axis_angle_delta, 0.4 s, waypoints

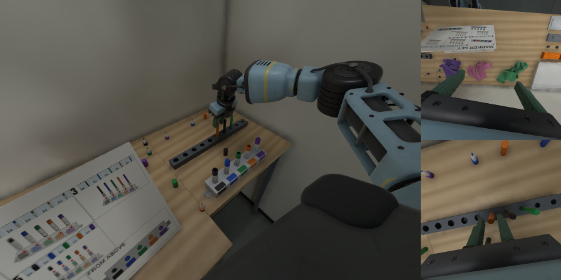R 655 -365 108, 26 4 -97, 17 -98 0, 28. L 464 374 490, 0 0 -100, 0 100 0, 110. Base. Head -31 42. Camera 182 -43 525, 63 -38 -67, -51 -86 0

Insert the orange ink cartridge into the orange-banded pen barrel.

right position: 0.0 0.0 0.0; gripper: 0.0
left position: 0.0 0.0 0.0
base: 0.0 0.0 0.0
